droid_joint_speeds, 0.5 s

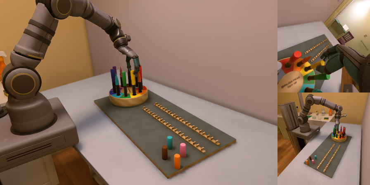R joints -2 29 27 92 131 -81 -56, 493 68 178, 0 0 -100, 17 -99 0, 26, tips 12 20 104, 18 58 105, 3 59 105. Torso joints 552. Base. Camera 63 -745 474, 44 80 -40, 86 -51 -7

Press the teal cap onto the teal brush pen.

[0.27, -0.31, -0.04, 0.14, 0.09, 0.07, -0.30, 0.60, 0.000, 0.000, 0.000, 0.000, 0.000, 0.000, 0.000, 0.000, 0.002, 0.000, 0.000, 0.000, 0.000]
